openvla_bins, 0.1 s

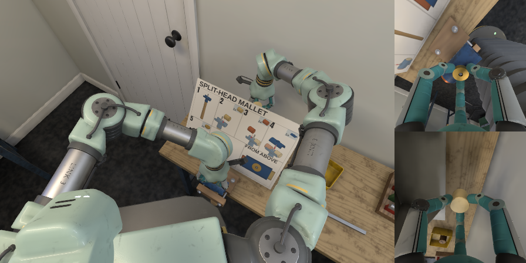R 247 -107 996, 6 48 87, 83 -51 22, 32, tips 0 -25 146, 21 11 146, -20 11 146. L 59 161 836, 6 49 87, 63 66 -41, 26, tips 0 22 146, 18 -10 146, -18 -10 147. Base. Camera 964, -6 -49 -87

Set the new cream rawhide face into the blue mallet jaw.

128 128 128 128 128 128 30 128 128 128 128 128 128 128 128 128 128 128 128 128 128 128 18 128 128 128 128 128 128 128 128 128 128 128 128
